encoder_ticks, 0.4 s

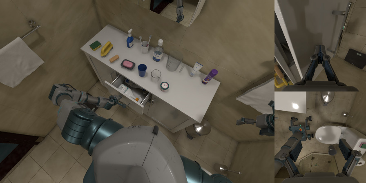R joints 58 83 -52 118 -90 97 -146, 363 -421 1171, 0 0 -100, 0 -100 0, 96. L joints 24 60 -90 97 -22 -40 11, 351 344 771, 62 0 -78, -78 12 -62, 0. Torso joints 540. Camera 37 26 1821, 37 18 -91, 44 -90 0
2713,2998,1452,3395,1024,3153,384,96,2327,2729,1025,3157,1793,1596,2169,0,540

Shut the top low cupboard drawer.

2713,2999,1452,3395,1024,3152,384,96,2325,2631,1113,3012,1652,1639,2260,0,540
